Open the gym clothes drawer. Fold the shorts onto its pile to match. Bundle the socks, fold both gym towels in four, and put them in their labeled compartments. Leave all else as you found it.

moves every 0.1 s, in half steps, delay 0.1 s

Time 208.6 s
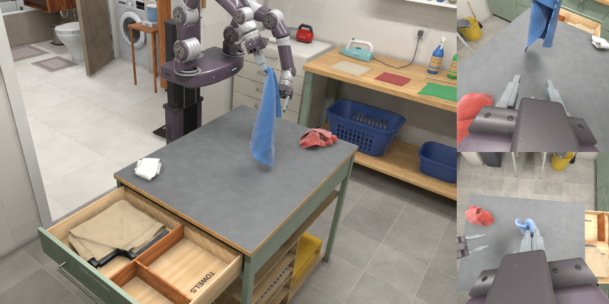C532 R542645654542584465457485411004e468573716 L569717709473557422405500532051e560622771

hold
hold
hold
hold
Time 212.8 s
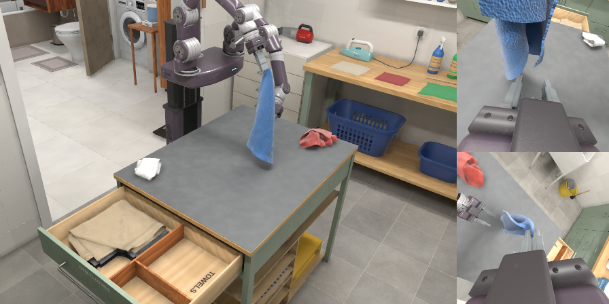C532 R542645654542584465521454414004e468573716 L549727679459558430414500551042e552635750

hold
hold
hold
hold
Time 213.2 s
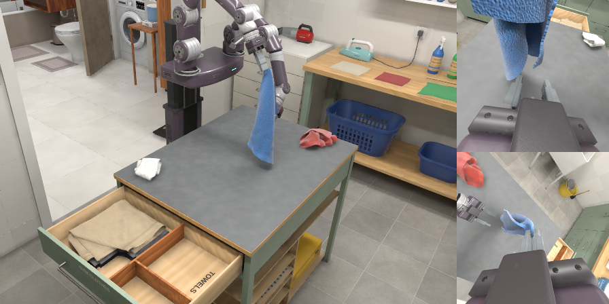C532 R542645654542584465521454414004e468573716 L549727679459558429414500550042e552635750

hold
hold
hold
hold
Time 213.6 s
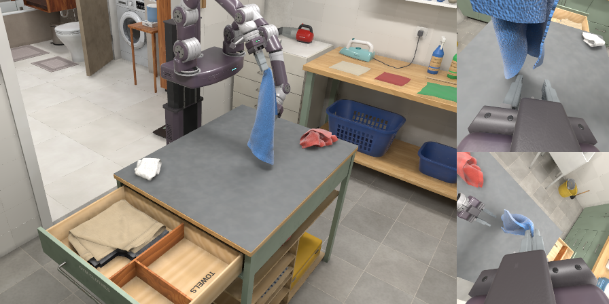C532 R542645654542584465521454414004e468573716 L549727679459558429414500550042e552635750

hold
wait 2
L495504494500504500500
L491508485500506500500
L485514473500508500500
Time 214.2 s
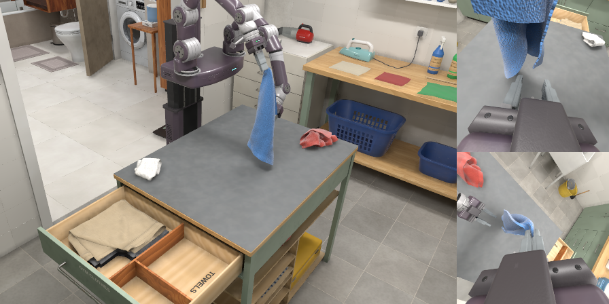C532 R542645654542584465521454414004e468573716 L549728679458558430414500551042e552636750

L481516470498510500500
L479514470500512500500
L479510474500510498500
L480508476
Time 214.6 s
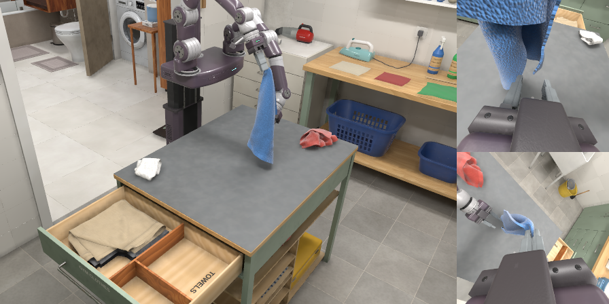C532 R543645654542584465521454414004e468573716 L546731673453557433418500557042e551641745

L480506478498502500500
L480504480
L482504482
L484502481
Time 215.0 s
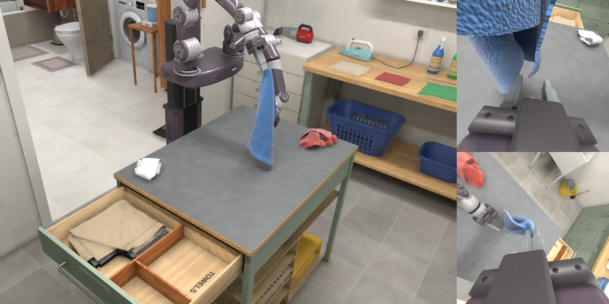C532 R542645654542584465521454414004e468573716 L541733667451557434420500560042e549645742

L484502483
L484502483
L487500485
L489500491
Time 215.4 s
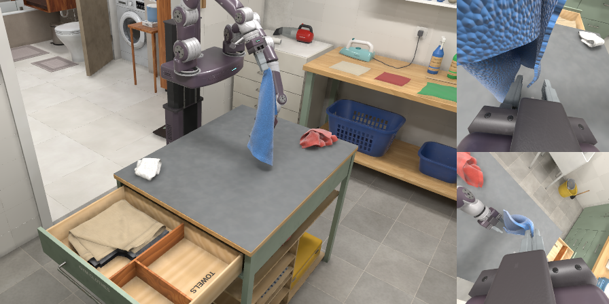C532 R542645654542584465521454414004e468573716 L538734663451557434420500560042e547647740

L493498495
hold
hold
hold
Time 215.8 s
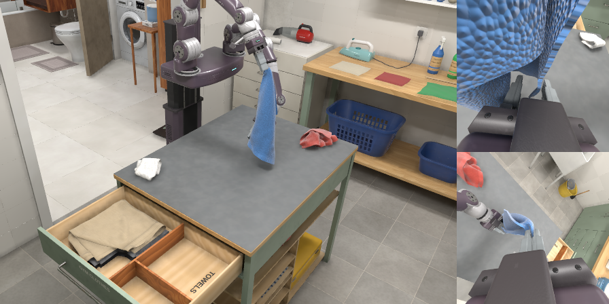C532 R542645654542584465521454414004e468573716 L537734661451557434420500560042e546647739

hold
hold
hold
hold
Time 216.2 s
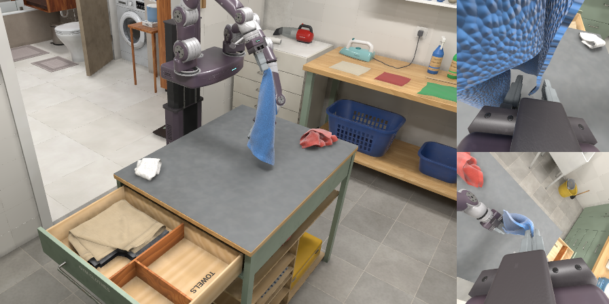C532 R542645654542584465521454414004e468573716 L537734661451557434420500560042e546647739

hold
hold
hold
hold
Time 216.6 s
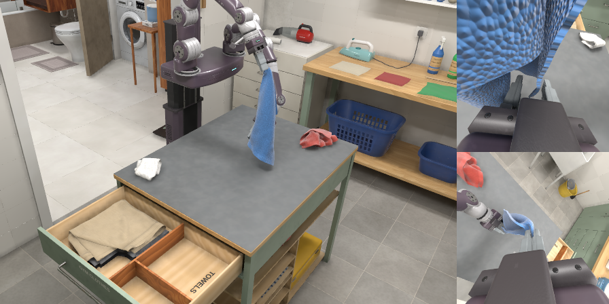C532 R542645654542584465521454414004e468573716 L537734661451557434420500560042e546647739

hold
hold
hold
hold
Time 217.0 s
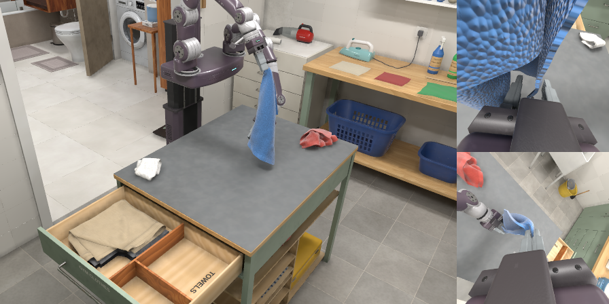C532 R542645654542584465521454414004e468573716 L537734661451557434420500560042e546647739

hold
hold
hold
hold
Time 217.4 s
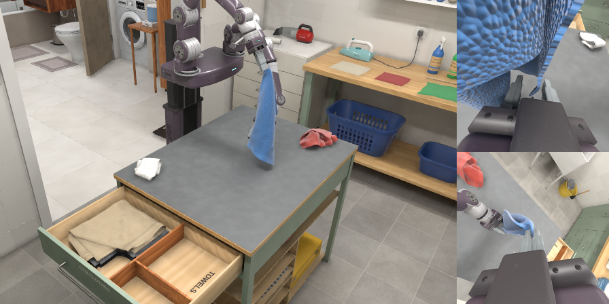C532 R542645654542584465521454414004e468573716 L537734661451557434420500560042e546647739

hold
hold
L496498498500500500494
L492500497500500500488
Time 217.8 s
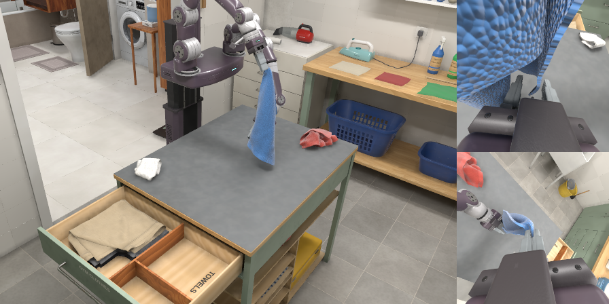C532 R542645654542584465521454414004e468573716 L537734661451557434420500560042e546647739

L490500497
L492500497
L494500499
hold
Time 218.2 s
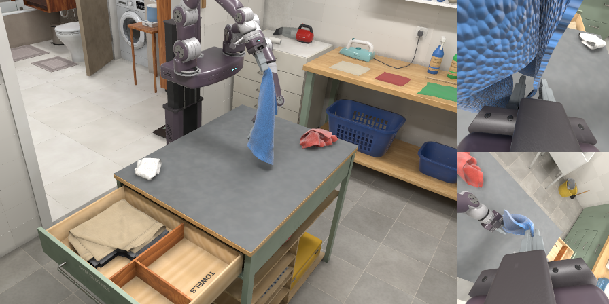C532 R542645654542584465521454414004e468573716 L535734660451557434420500560030e545648738

hold
hold
hold
hold
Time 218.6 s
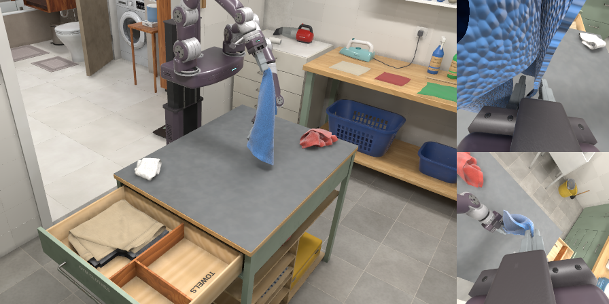C532 R542645654542584465521454414004e468573716 L535735660451557434420500560030e545648738

L500498502500500500490
L500498502500500500490
L500498502500500500480
hold
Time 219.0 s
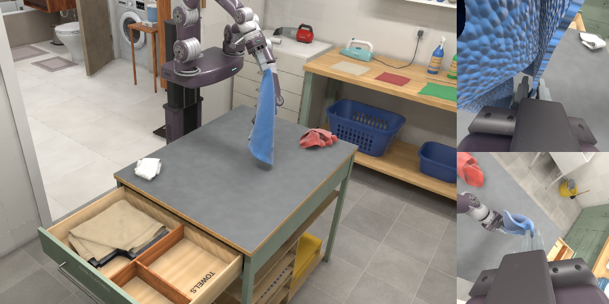C532 R542645654542584465521454414004e468573716 L535735660451557434420500560020e545648738

hold
hold
hold
hold
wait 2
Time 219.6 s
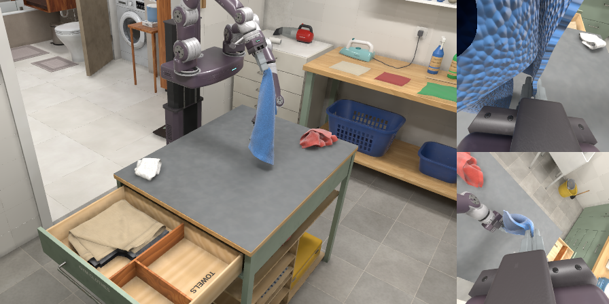C532 R542645654542584465521454414004e468573716 L535735660451557434420500560007e545648738

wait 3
R494498501496494502500 L509492513504500498500
R488498499494490505500 L522488524506500495500
R484498498493486509500 L537482535509500491500
R480498496489484511500 L544480542513500491500
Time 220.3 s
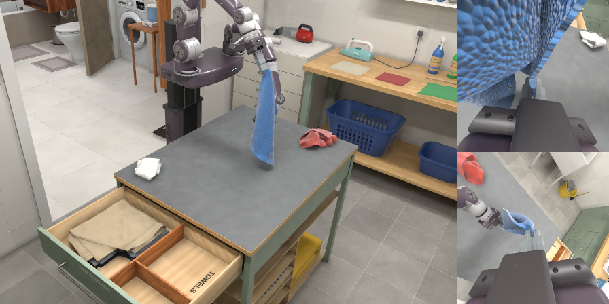C532 R541646653542584465525453415004e467573716 L537733662452559435420500560007e546645739

R479500494487482511500 L549474546515500489500
R479500494489480511500 L549474546515500489500
R481500494489480513500 L546472544515500489500
R481502494489482513500 L544472542515500491500
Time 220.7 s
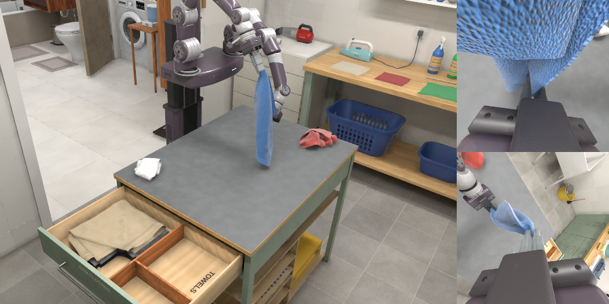C532 R537646652540584464539449423004e466573717 L547729670457569441420501559007e549636743

R483502494487482511500 L540470544515500491500
R485502493487480511500 L538470545515500489500
R487502495489478513500 L536466545517502486500
R489504495491476513500 L535466547517502486500
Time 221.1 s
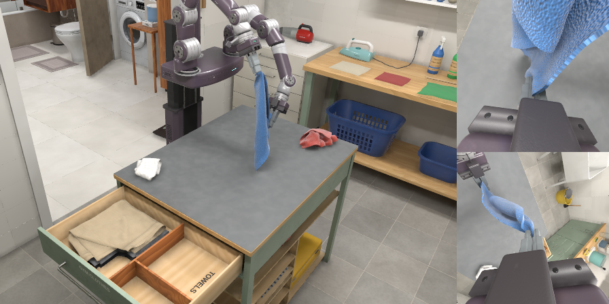C532 R534647650537585462554447434004e465573717 L556723679463577449419500559007e552626747

R489508493493476513500 L535462547519502486500
R489512493493474513500 L535460547519502486500
R489514495493474513500 L535458547519502486500
R489514495491474513500 L535456547519502486500
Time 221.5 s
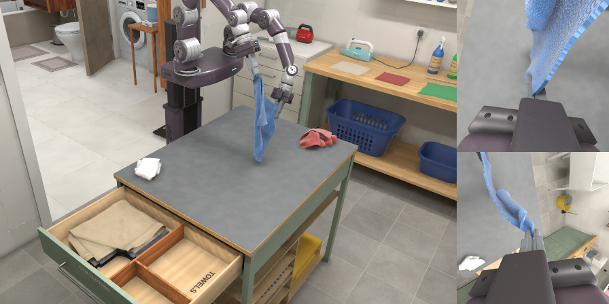C532 R532649648536586464569450448004e466573715 L563716689470586459420501560007e552616751

R492516497491474513500 L532454545521502486500
R492518497491474515500 L530456543521502486500
R492520497493474515500 L528460540519502486500
R494522497493474513500 L526462538519502484500
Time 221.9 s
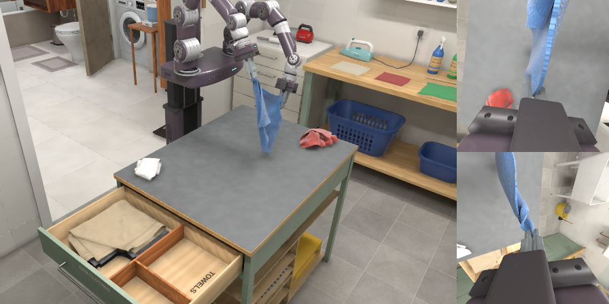C532 R531653647534588466582455466004e468574713 L570707698478593471421500561007e551606755

R494524499493474513500 L521466532519502484500
R494526501495474513500 L519468528519502486500
R494528501497474514500 L516472525517500488500
R496532500499472514500 L516474523517500486500
